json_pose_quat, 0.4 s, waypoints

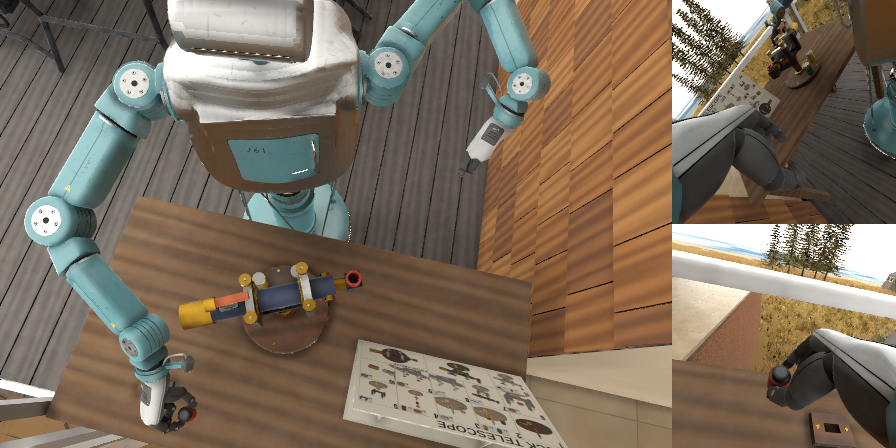R 671 -235 132, 29 40 -87, 82 -58 0, 15, tips 15 26 124, 15 67 125, 7 45 63. L 172 459 223, 0 0 -100, -77 64 0, 33, tips 15 -14 124, 15 -80 125, 6 -44 74. Base. Camera 625 70 1122, -34 5 -94, 10 100 2
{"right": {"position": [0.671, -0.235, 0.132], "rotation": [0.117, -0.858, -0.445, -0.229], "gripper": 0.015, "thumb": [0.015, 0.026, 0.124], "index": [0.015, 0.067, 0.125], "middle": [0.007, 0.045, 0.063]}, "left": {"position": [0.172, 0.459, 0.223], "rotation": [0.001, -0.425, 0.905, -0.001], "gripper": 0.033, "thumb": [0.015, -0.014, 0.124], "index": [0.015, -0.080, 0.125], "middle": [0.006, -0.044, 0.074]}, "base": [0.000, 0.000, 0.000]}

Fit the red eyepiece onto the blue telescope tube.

{"right": {"position": [0.623, -0.101, 0.187], "rotation": [0.138, -0.816, -0.517, -0.218], "gripper": 0.000, "thumb": [0.016, 0.038, 0.121], "index": [0.017, 0.055, 0.122]}, "left": {"index": [0.016, -0.080, 0.125]}}
